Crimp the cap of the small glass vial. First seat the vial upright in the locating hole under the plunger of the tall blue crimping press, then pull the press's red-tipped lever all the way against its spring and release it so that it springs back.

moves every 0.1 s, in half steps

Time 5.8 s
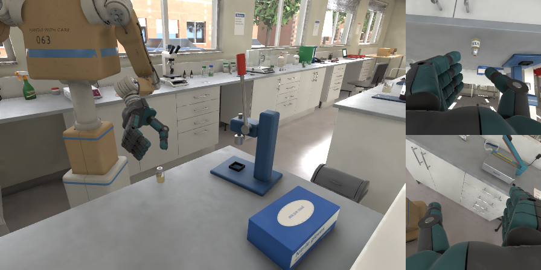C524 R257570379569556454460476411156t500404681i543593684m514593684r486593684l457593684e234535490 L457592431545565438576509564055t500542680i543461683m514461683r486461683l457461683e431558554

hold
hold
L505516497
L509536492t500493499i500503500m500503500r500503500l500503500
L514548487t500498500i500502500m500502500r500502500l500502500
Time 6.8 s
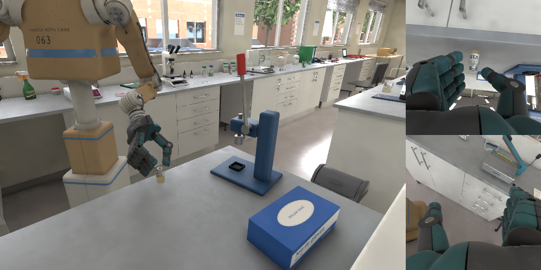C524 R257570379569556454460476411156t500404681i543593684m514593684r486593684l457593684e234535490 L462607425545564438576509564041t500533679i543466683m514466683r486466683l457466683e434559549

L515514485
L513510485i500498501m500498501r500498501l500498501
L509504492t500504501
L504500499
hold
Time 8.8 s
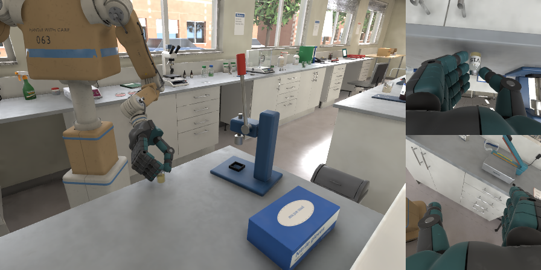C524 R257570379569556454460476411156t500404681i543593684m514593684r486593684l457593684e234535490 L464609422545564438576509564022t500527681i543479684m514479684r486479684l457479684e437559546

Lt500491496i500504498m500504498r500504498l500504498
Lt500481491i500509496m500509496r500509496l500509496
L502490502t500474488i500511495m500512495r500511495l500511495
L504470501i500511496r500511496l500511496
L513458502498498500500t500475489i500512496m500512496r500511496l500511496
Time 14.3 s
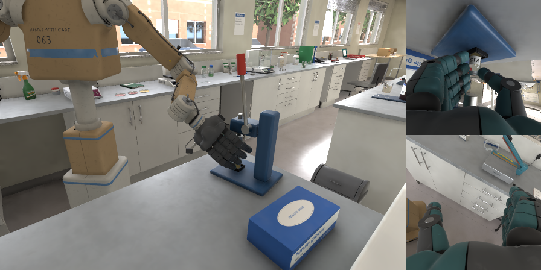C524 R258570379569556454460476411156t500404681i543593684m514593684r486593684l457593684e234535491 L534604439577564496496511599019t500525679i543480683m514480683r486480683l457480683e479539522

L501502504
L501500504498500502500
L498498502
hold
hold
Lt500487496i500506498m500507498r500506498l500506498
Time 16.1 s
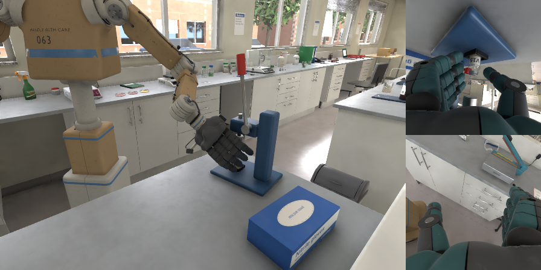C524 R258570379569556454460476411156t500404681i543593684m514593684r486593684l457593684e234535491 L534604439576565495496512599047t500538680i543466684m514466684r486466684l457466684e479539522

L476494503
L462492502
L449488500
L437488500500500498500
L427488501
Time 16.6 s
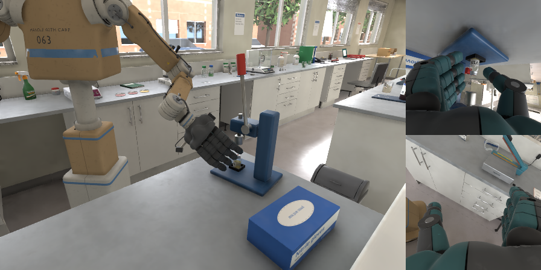C524 R258570379569556454460476411156t500404681i543593684m514593684r486593684l457593684e234535491 L523603439576565495496512599046t500538680i543466684m514466684r486466684l457466684e474544524

L434468497499502496500
L455434491496508489500
L478410492494512481500
L493398497495514476500
L505396503497514474500
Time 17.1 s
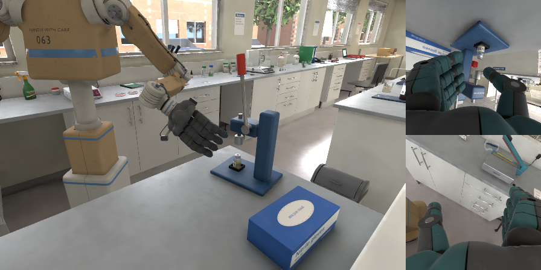C524 R258570379569556454460476411156t500404681i543593684m514593684r486593684l457593684e234535491 L512585437582555486507515599046t500538680i543466684m514466684r486466684l457466684e471545528

L512396508496514472500
L515396511496514470500
L514396509496514470500
L511394506496512470500
L509396504496512468500
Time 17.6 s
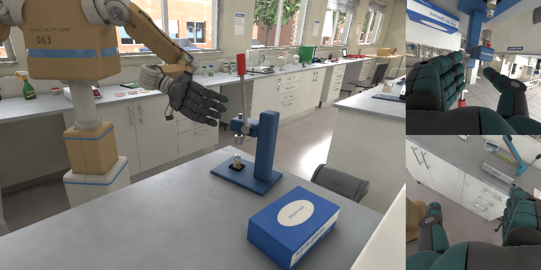C524 R258570379569556454460476411156t500404681i543593684m514593684r486593684l457593684e234535490 L514557438591532472524515596046t500538680i543466684m514466684r486466684l457466684e481534534

L509396502496514468500
L509396502497514466500
L506400501497512466500
L506402501497512464500
L519420494498510470500
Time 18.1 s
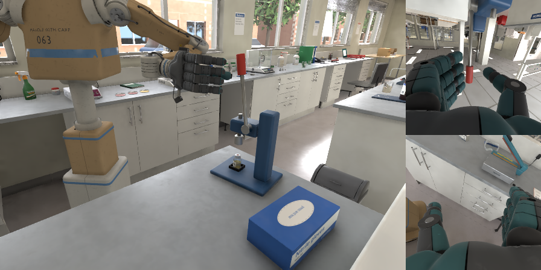C524 R258570379569556454460476411156t500404681i543593684m514593684r486593684l457593684e234535490 L516529437591503460540508591046t500538680i543466684m514466684r486466684l457466684e493515536

L540450484498506480500
L553474477500502490500
L551486478
L540492484
L527494493
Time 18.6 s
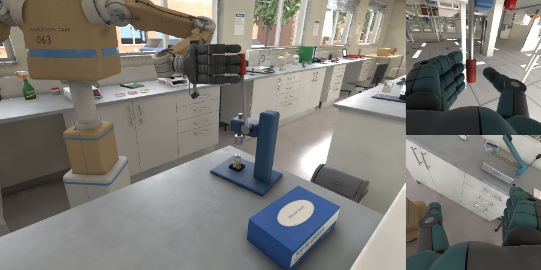C524 R258570379569556454460476411156t500404681i543593684m514593684r486593684l457593684e234535490 L528522431590494457543504590046t500538680i543466684m514466684r486466684l457466684e500497530

L516494497
hold
L499496504
R498498502
hold
hold
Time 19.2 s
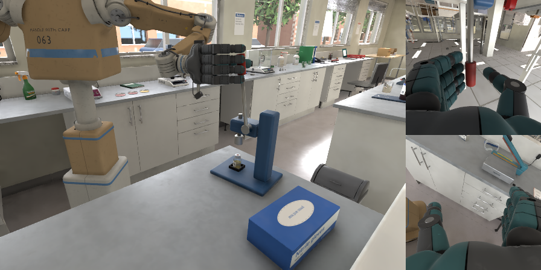C524 R258570379569556454460476411156t500404681i543593684m514593684r486593684l457593684e234535490 L530522430590494457543504590046t500538680i543466684m514466684r486466684l457466684e501495529

hold
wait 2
L497494507
hold
L499494504
hold
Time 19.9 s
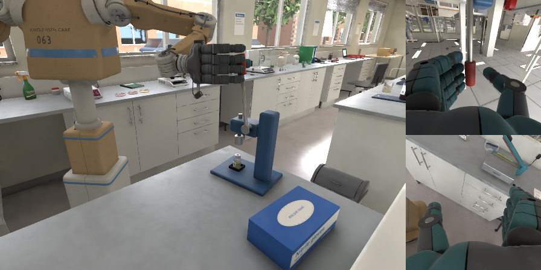C524 R258570379569556454460476411156t500404681i543593684m514593684r486593684l457593684e234535490 L530522430590494457543504590046t500538680i543466684m514466684r486466684l457466684e501494529

Lt500497500i500503500m500503500r500503500l500503500
Lt500491500i500509500m500509500r500509500l500509500
Lt500488500i500513500m500513500r500513500l500513500
Lt500488500i500513500m500513500r500513500l500513500
Lt500488500i500506500m500499500r500500499l500506500
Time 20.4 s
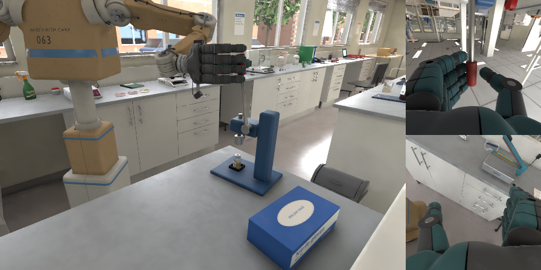C524 R258570379569556454460476411156t500404681i543593684m514593684r486593684l457593684e234535490 L529522429590494456544504590026t500528680i543476684m514476684r486476684l457476684e501494529

Lt500495500i500507499r500497499l500507499
L502496510t500495500i500506499m500495499l500506499
Lt500498499i500505499m500505499r500505499l500505499
Lt500489496i500508498m500509498r500508498l500508498
Lt500480491i500513496m500513496r500513496l500513496
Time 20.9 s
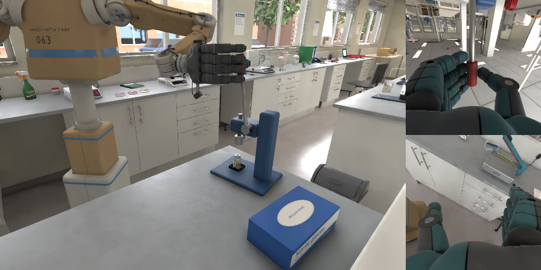C524 R258570379569556454460476411156t500404681i543593684m514593684r486593684l457593684e234535491 L529522429590494456544504590019t500522680i543477684m514477684r486477684l457477684e501494529

L500496510t500477488i500514495m500514495r500514495l500514495
L489500518498498500500t500478490i500512496m500512496r500512496l500512496
L475504529495500503500i500513496m500513496r500513496l500513496
L458514543493502506500t500478490
L444524554493502506500
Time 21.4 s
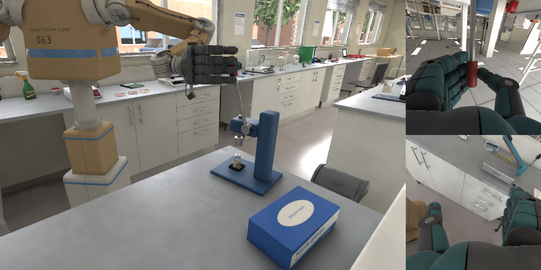C524 R258570379569556454460476411156t500404681i543593684m514593684r486593684l457593684e234535491 L522525436589494456545510589016t500520678i543478684m514478684r486478684l457478684e499499534

L439536559491504506500
L438544557491506506500
L444552554493506506500
L447558551493508506500t500481492
L450566547495510503500
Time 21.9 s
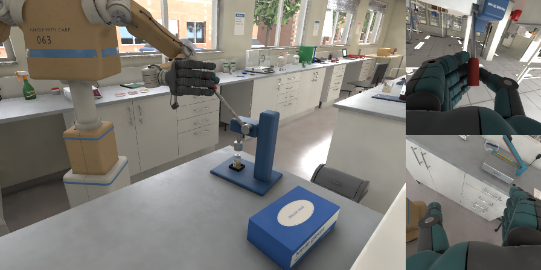C524 R258570379569556454460476411156t500404681i543593684m514593684r486593684l457593684e234535490 L507540449586495450550521584007t500515677i543482683m514482683r486482683l457482683e477527558

L455570542495510503500t500484494
L461576538495512503500t500490496i500507497r500507497l500507497
L466580535496512501500t500493498i500506498m500507498r500506498l500506498
L475574527500510500500t500497500i500503500m500503500r500503500l500503500
L486564519500508502500t500502501i500501500m500501500r500501500l500501500
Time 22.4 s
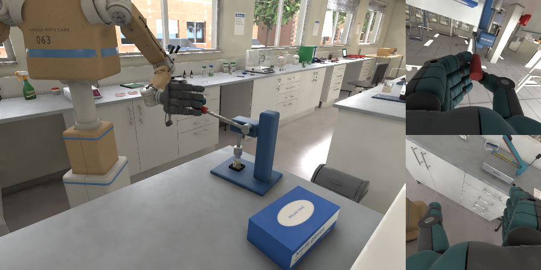C524 R257570379569556454460476411156t500404681i543593684m514593684r486593684l457593684e234535490 L498560456581493441558525577000t500508675i543487682m514487682r486487682l457487682e448540573

L495548513500508502500t500504503i500500501m500500501r500500501l500500501
L500534508t500505503
L502532508503504504500t500506503i500500501m500500501r500500501l500500501
L502538508t500506502
L506542507505502503500t500506502i500500501m500500501r500500501l500500501
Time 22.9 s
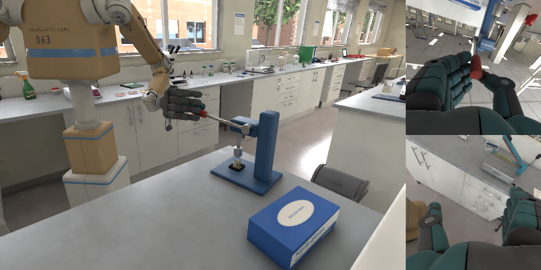C524 R257571380569556454460476411156t500404681i543593684m514593684r486593684l457593684e234535490 L497564457578491438562526574000t500512678i543485683m514485683r486485683l457485683e445540574

L506548509505502505500t500506502
Lt500506502
L508548509t500504502i500502500m500502500r500502500l500502500
L506502499500500500500
hold
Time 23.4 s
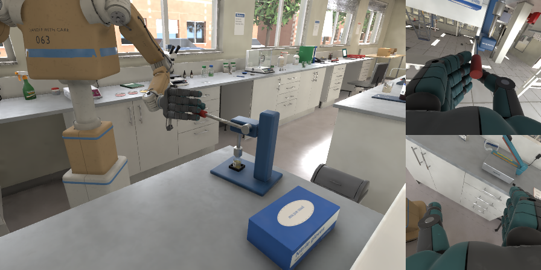C524 R257571379569556454460476412156t500404681i543593684m514593684r486593684l457593684e234535490 L497563456577490437564523573001t500513679i543486684m514486684r486486684l457486684e446540574

hold
R498496502
hold
L501502504
L503500504
